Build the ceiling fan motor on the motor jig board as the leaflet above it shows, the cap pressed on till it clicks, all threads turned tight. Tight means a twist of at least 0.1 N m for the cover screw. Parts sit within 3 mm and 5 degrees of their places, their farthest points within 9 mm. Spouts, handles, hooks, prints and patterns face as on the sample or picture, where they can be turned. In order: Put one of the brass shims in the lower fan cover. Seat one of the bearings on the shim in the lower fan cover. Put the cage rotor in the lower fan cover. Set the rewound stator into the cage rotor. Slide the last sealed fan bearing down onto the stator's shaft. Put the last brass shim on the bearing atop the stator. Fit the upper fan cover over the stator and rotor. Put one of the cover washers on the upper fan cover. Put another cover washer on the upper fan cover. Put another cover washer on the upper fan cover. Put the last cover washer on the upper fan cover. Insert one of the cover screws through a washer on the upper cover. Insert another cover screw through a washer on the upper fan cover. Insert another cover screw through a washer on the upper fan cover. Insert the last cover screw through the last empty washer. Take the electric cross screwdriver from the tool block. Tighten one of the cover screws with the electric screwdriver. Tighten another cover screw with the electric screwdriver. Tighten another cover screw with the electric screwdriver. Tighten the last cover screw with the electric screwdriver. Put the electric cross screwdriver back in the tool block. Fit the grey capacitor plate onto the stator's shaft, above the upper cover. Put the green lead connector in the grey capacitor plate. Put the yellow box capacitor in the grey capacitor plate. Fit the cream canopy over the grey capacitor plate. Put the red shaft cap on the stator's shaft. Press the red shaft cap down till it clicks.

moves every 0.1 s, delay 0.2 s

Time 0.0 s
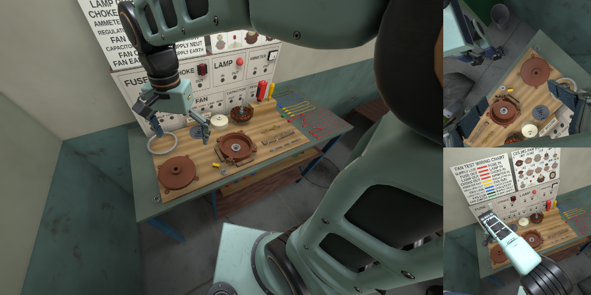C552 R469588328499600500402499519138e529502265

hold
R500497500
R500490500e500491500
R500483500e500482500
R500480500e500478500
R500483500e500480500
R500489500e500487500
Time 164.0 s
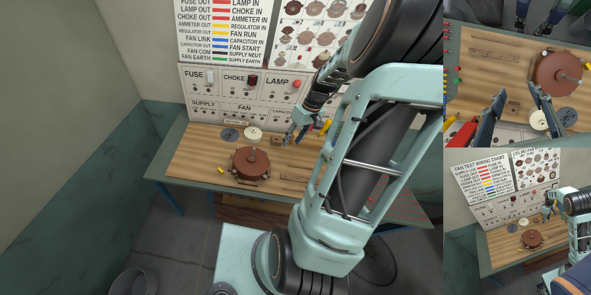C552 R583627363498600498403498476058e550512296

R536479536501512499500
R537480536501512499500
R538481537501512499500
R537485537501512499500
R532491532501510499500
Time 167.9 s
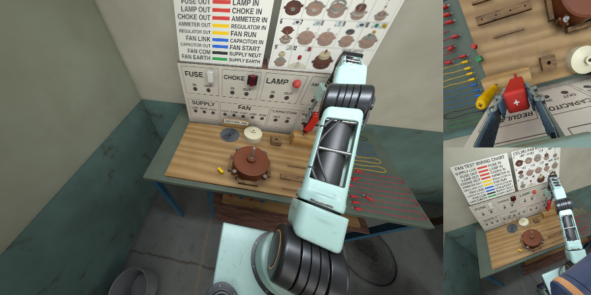C552 R621631401500600500402500518041e575555326

R500491500
R500481500
R500472500
R500470499
R500471500
R499471499
R490474495
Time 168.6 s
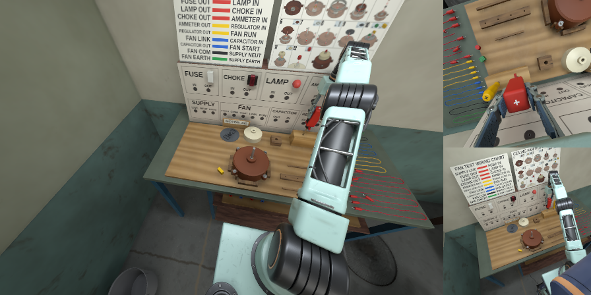C552 R621621401500600500402500518041e576555326

R479478490
R467482484
R459488479
R453493476e460452475
R450495475
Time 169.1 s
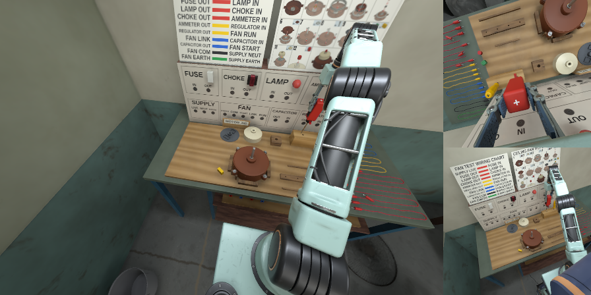C552 R613609397500600500402500518041e568541321

R450497474
R450499474
R450500474
R450502475
R453505477
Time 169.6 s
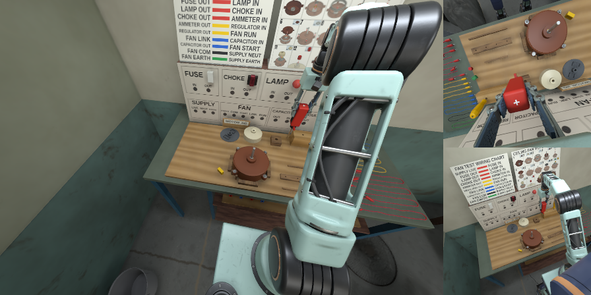C552 R586607384501600501402500518041e549519306

R457507479
R469508485
R482508491
R493506496
R498503499
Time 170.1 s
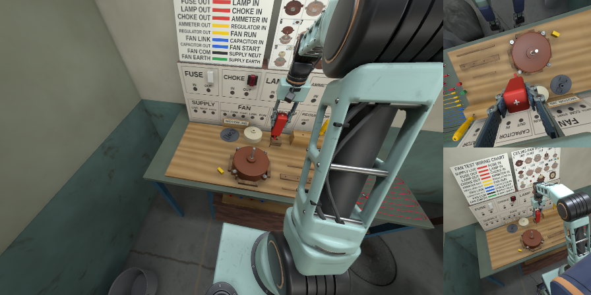C552 R563610373501600500402501518041e540510293

R499500499500499500500
hold
hold
R500499500
hold
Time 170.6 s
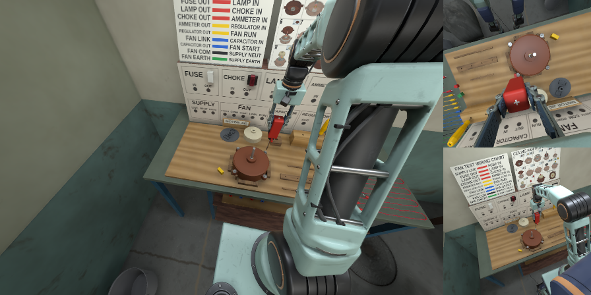C552 R561613371500600500402500517041e540510292

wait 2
R499502499
R498505499
R498505499
R499503499
R500503499
R500503500
R500503500
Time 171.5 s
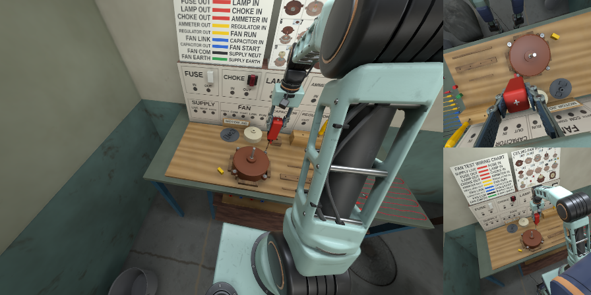C552 R560615371500600500402500517041e539510293

R500503499
R500504499
R500506499
hold
hold
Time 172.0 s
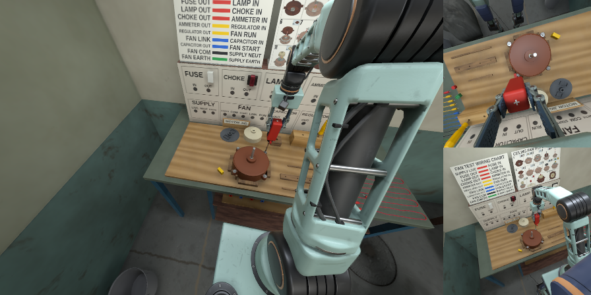C552 R560616371500600501402500517041e539510294

hold
hold
hold
hold
R500506500
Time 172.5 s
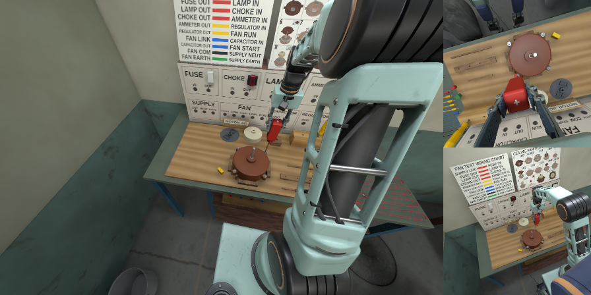C552 R560617371500600501402500517041e539510293

hold
hold
hold
hold
hold
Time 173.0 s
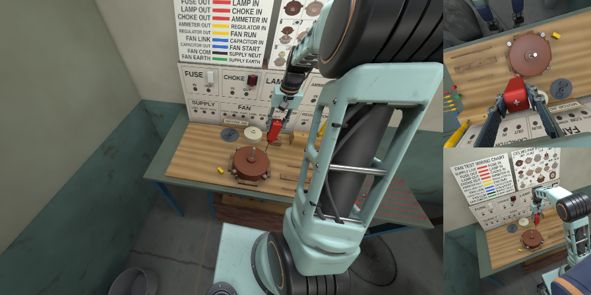C552 R560617371500600500402500517041e539510294

hold
hold
R500505499
hold
R500505500
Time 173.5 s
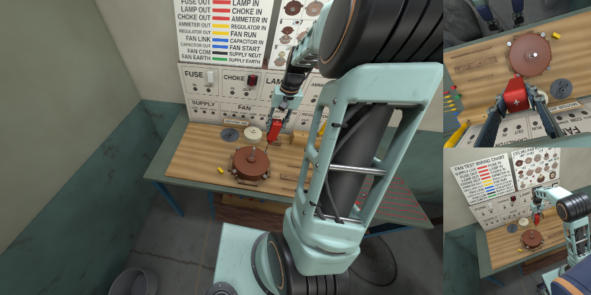C552 R560617371500600500402500517041e539510294

R500505500
hold
hold
R500505499
hold
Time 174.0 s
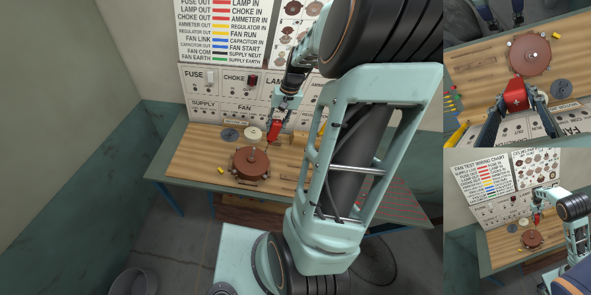C552 R560617371500600500402500517041e539510294

R499505500
hold
R500505500
hold
R500505499
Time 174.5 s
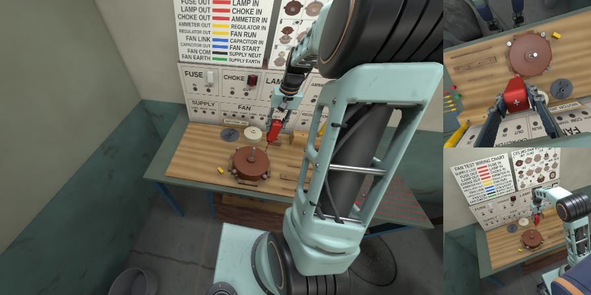C552 R560617371501600500402500517041e539510294

hold
hold
R500505500
hold
hold
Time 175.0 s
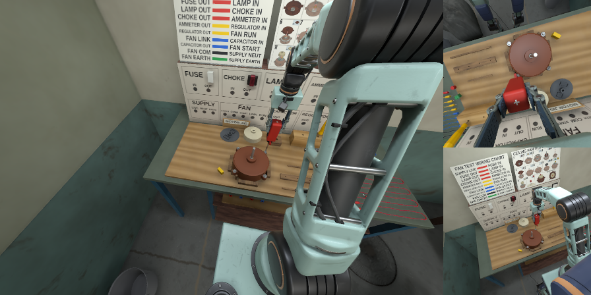C552 R560617371500600501402500517041e539510294

hold
R500505499
hold
hold
R500506500
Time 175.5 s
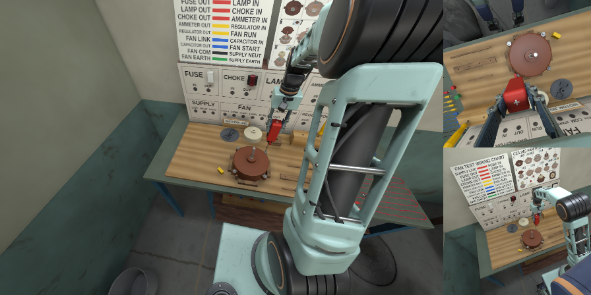C552 R560618371500600501402500517041e539510294

hold
hold
hold
hold
hold
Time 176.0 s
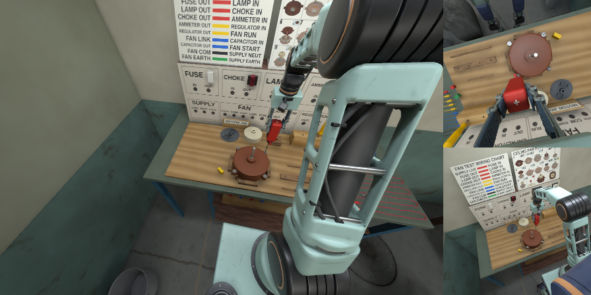C552 R560618371501600500401500516041e539511294

hold
hold
hold
R500504499500501501500
R500502499500499500500
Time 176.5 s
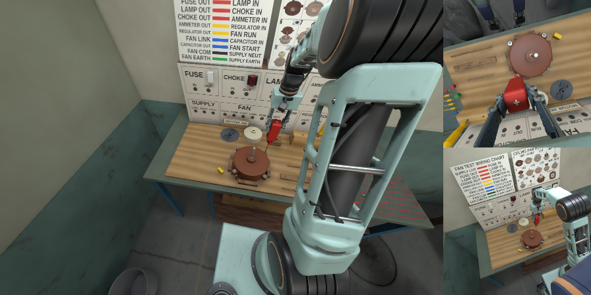C552 R560618371501600500401501516041e539511294

R500501500499498500500
R500499500499497500500
R500496499
R500494499
R500494499
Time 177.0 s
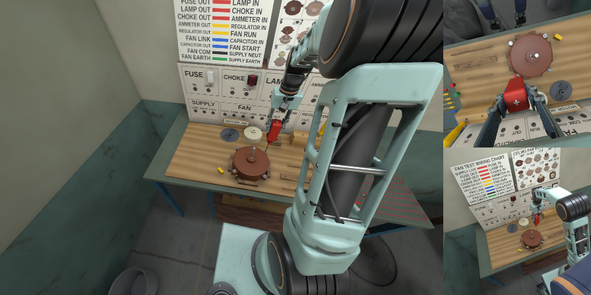C552 R560618371501600500401501513041e540510293

R500497501
hold
hold
R500493500
R498486500
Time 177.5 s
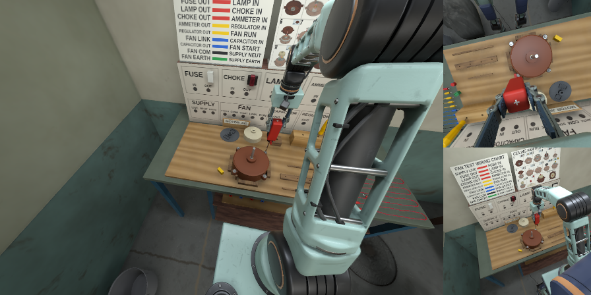C552 R560616371501600500401501512041e540510293

R488481502
R476480504500501500500
R464484507500502500500
R457491509500502500500
R454497510501502500500
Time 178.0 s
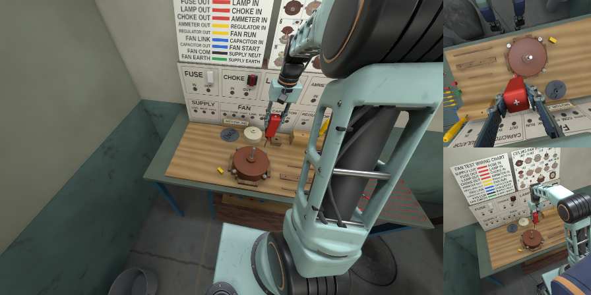C552 R553608372500600499401501513041e537509291

R453501510
R458504509500502501500
R464508507
R476510505
R489509502501500500500
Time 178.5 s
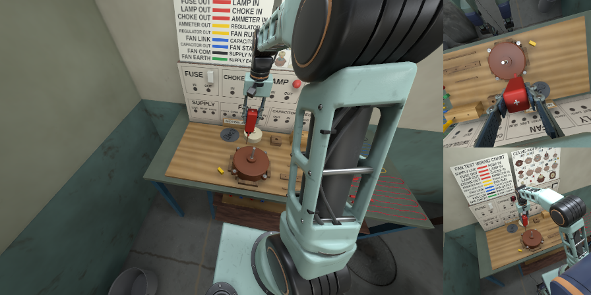C552 R531608377501600500401501517041e531511293

R497505500
R499502500
hold
hold
hold
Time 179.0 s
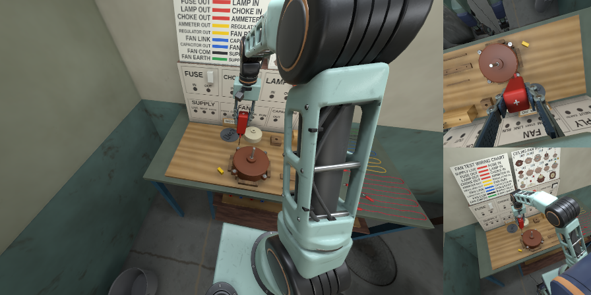C552 R524613378500600500402500517041e529512296

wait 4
R500502499
R499505498
R499505498
R499504499
R500503499
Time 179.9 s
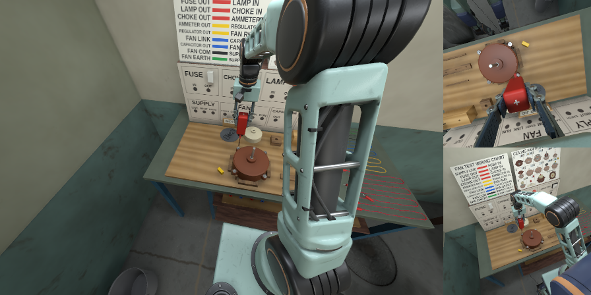C552 R524614378500600500402500517041e529512296

R500503500
R500503500
R500503500
R500504499
R500506499
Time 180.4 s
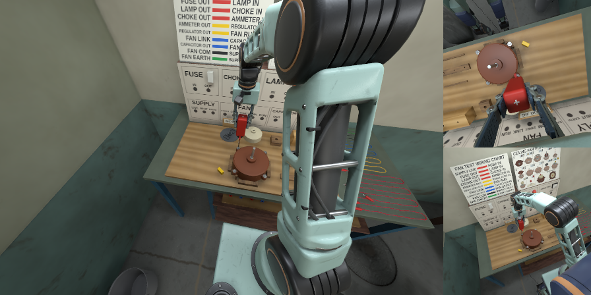C552 R524616378500600500402500517041e528513296

hold
hold
hold
hold
hold
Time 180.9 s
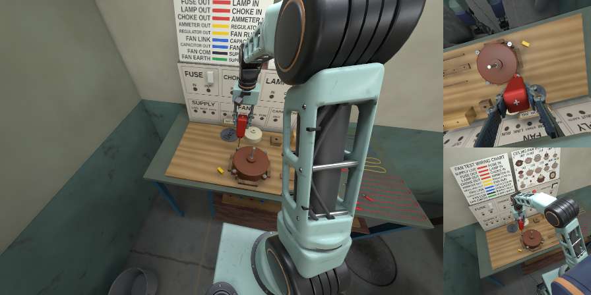C552 R524616378500600501402500517041e528513297

R500506500
hold
hold
hold
R500506500
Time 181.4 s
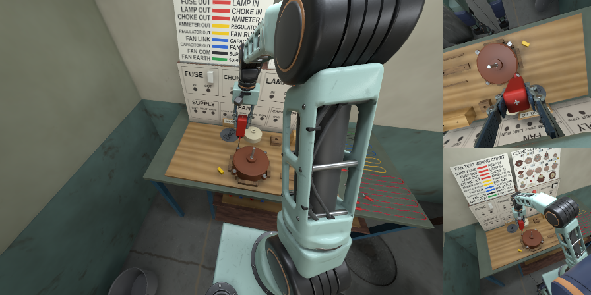C552 R523616378500600501402500517041e528513297

hold
hold
hold
hold
R500506499
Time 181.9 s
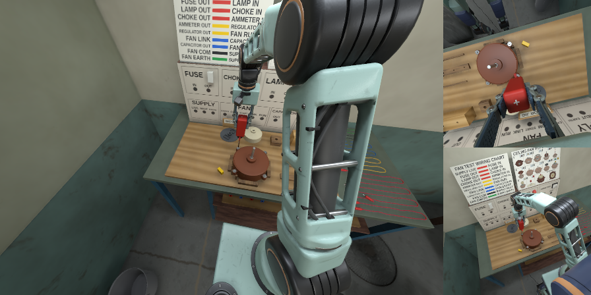C552 R523617378500600501402500517041e528513297

hold
hold
R500506500
hold
hold
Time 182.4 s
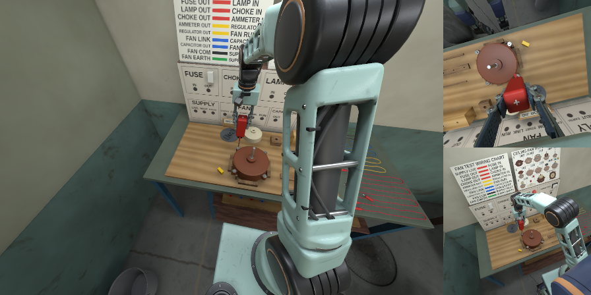C552 R523617378500600501402500517041e528513297

hold
hold
R500506500
hold
hold
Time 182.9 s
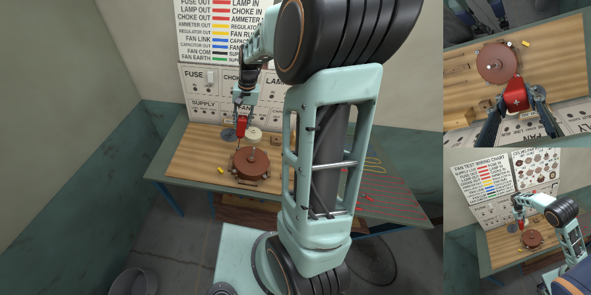C552 R523617378500600501402500517041e528513297

hold
hold
R500506499
hold
hold
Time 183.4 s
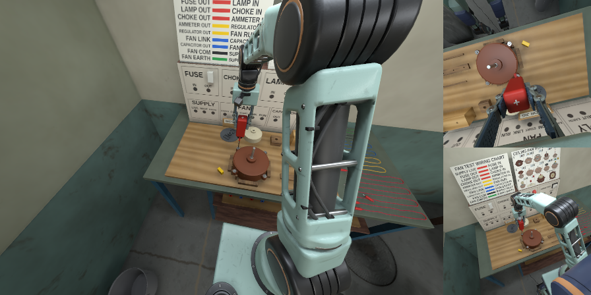C552 R523617378500600501402500517041e528513297

R500506500
hold
hold
hold
hold
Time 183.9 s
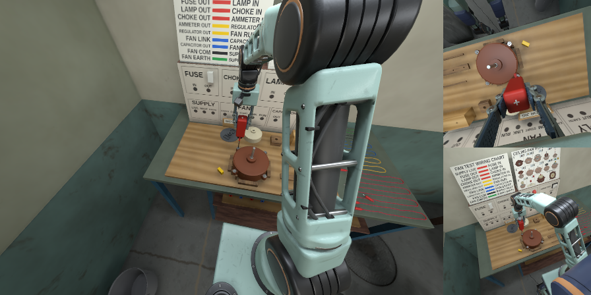C552 R523617378500600501402500517041e528513297

hold
R500505500
hold
hold
hold
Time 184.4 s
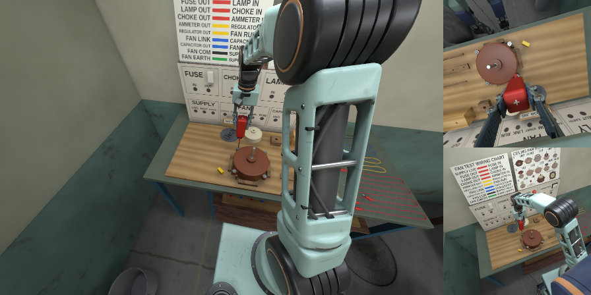C552 R523618378500600501401500517041e528513297

hold
hold
hold
hold
hold
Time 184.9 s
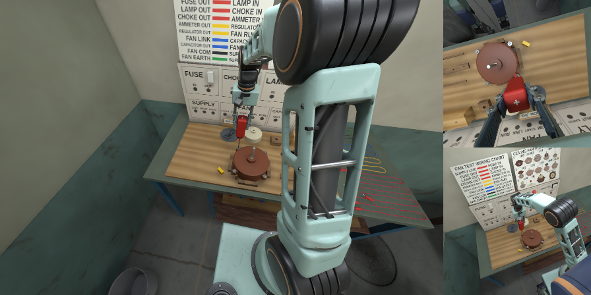C552 R523618378501600500401501516041e528513297

hold
R501504499499501501500
R501502499499499500500
R501500499499498500500
R500499499500497500500
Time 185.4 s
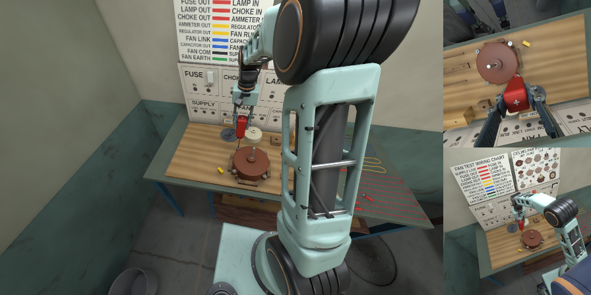C552 R523618378500600500401500515041e528513297

R500496499
R500493500
R500494500499500500500
hold
hold
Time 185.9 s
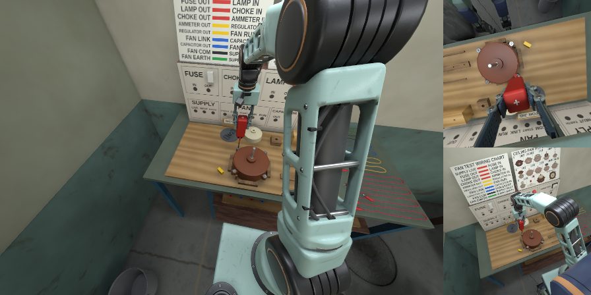C552 R524616378500600500401500512041e529513296

R500492500
R500486498
R498481489
R496481477500501500500
R494484464500502500500
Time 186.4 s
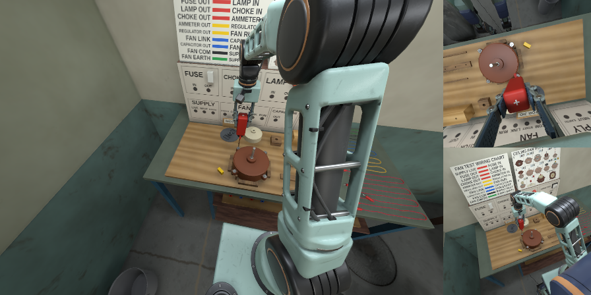C552 R524613377500600500401500512041e529512295

R492490456500502500500
R492496453500502500500
R492500454499502500500
R493505458499502500500
R494509465499502500500
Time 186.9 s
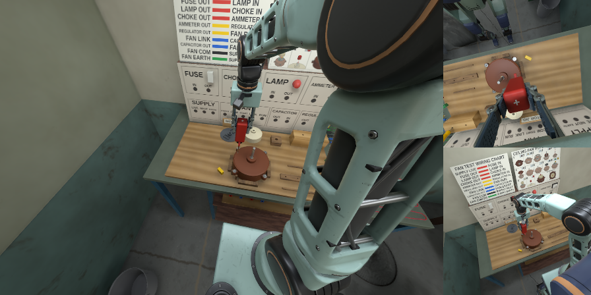C552 R520607358500600501401500515041e532504277

R496510478
R497508489
R499505496
R500502499
hold
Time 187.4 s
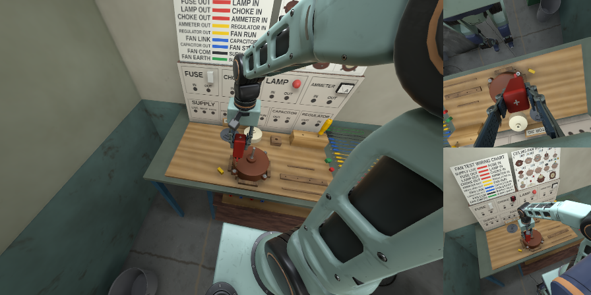C552 R517612342500600500402500518041e535501266

hold
hold
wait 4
R498502498
R497505497
R498505497
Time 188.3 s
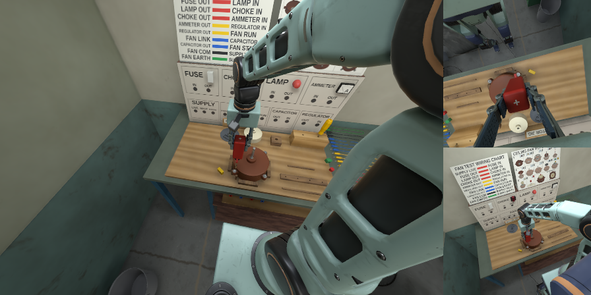C552 R517613342500600500402500518041e534501266

R499503499
R500503500
R500503500
R500503500
R500503499
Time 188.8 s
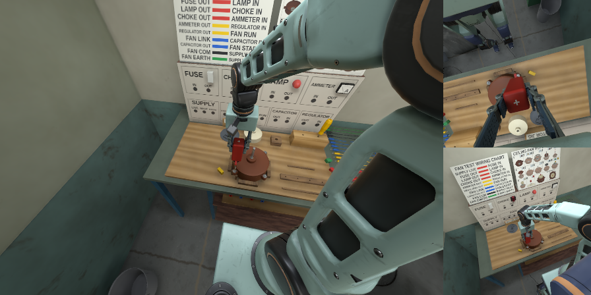C552 R516616341500600500402500518041e534501267

R500503499
R500505499
hold
hold
hold
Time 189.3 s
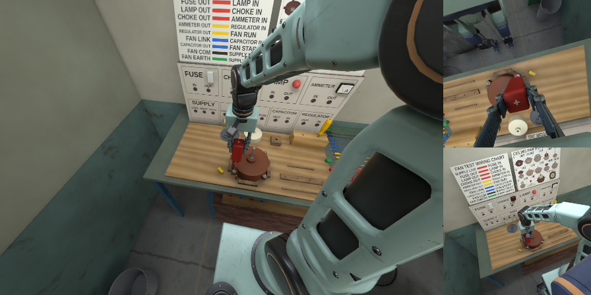C552 R516616342500600500402500518041e534502268

hold
R500505499
hold
hold
R501505499
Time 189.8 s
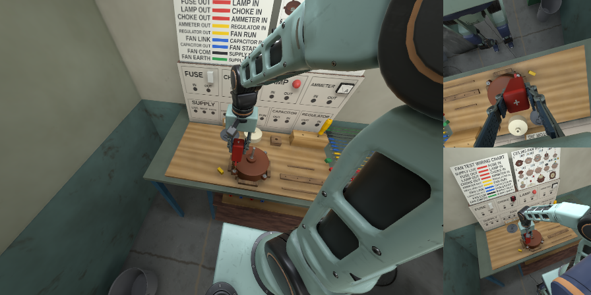C552 R516616342500600500402500518041e534502268

hold
R500505499
R500505500
hold
hold
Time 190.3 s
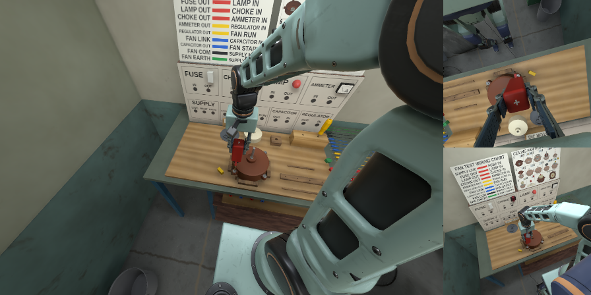C552 R516617342500600501402500518041e534502268

R500505499
hold
hold
R500505499
hold
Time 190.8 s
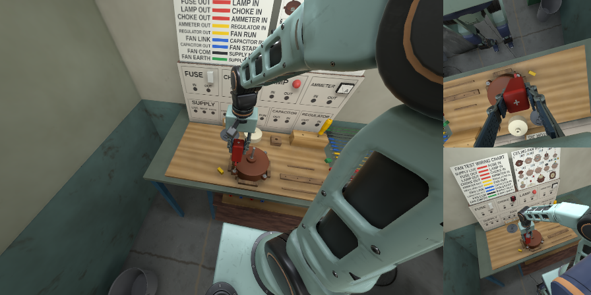C552 R516617342500600500402500518041e534502268

hold
hold
hold
hold
hold
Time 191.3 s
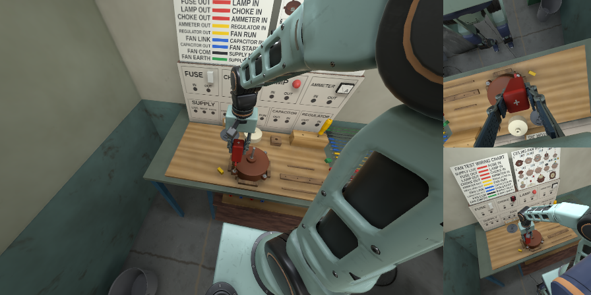C552 R516617341500600501402500518041e534502268

hold
R501505500
hold
hold
R500505499
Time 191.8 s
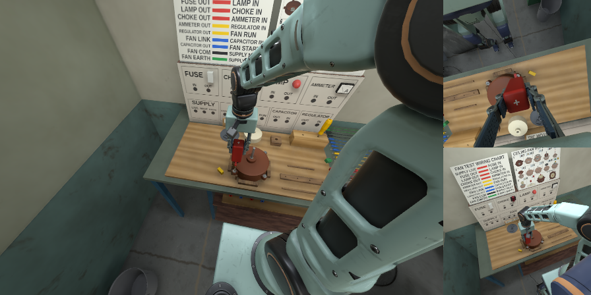C552 R516617342500600500402500518041e534502268

hold
hold
hold
hold
hold
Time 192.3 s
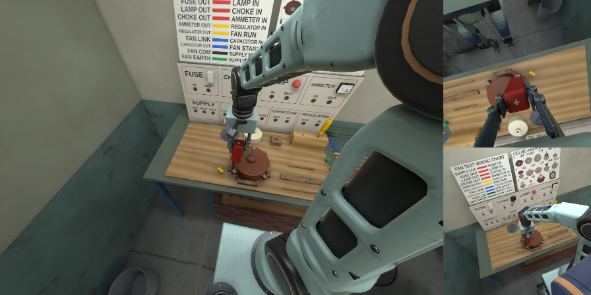C552 R516617341500600501402500518041e534502268

hold
R500505500
hold
hold
hold
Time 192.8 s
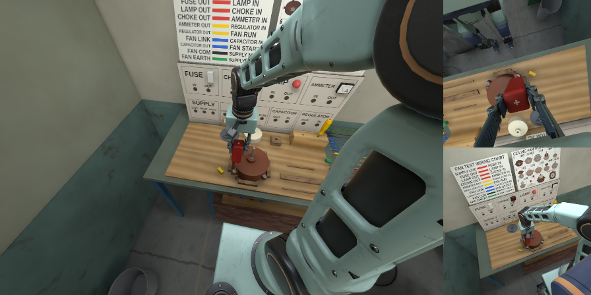C552 R516618342500600500402500517041e534502268

hold
hold
R501503499500501501500
R501502499499499501500
R501500499499498500500
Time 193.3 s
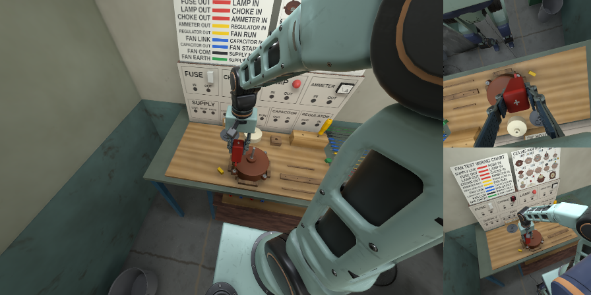C552 R516618342501600500401501516041e533502268

R500498499499497500500
R500496499
R500493499
hold
hold
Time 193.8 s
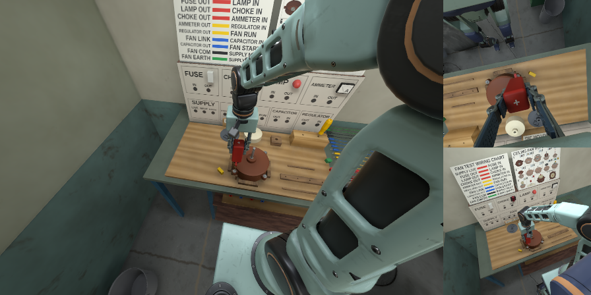C552 R516616341500600499401500512041e534502267

hold
R500492500
R502485500
R512481498
R525481496501501500500
